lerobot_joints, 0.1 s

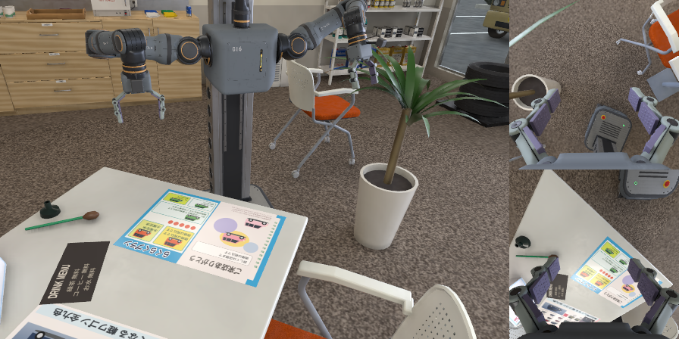R joints 14 96 112 101 -101 22, 395 -420 247, 0 0 -100, 0 100 0, 106. L joints 19 119 131 102 -72 -117, 424 344 308, 41 15 -90, 39 -92 3, 106. Torso joints 568. Camera 1450 -440 688, -80 30 -51, 33 94 4
{"right_j1.pos": 14.4, "right_j2.pos": 96.1, "right_j3.pos": 112.1, "right_j4.pos": 101.1, "right_j5.pos": -101.1, "right_j6.pos": 22.5, "right_grip.pos": 100, "left_j1.pos": 18.8, "left_j2.pos": 119.1, "left_j3.pos": 131.3, "left_j4.pos": 102.1, "left_j5.pos": -72.3, "left_j6.pos": -117.3, "left_grip.pos": 100, "t1.pos": 568.0}

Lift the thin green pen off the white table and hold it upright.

{"right_j1.pos": 14.2, "right_j2.pos": 96.6, "right_j3.pos": 112.1, "right_j4.pos": 101.4, "right_j5.pos": -100.7, "right_j6.pos": 22.4, "right_grip.pos": 100, "left_j1.pos": 20.8, "left_j2.pos": 113.8, "left_j3.pos": 130.1, "left_j4.pos": 99.3, "left_j5.pos": -75.0, "left_j6.pos": -112.4, "left_grip.pos": 100, "t1.pos": 568.0}
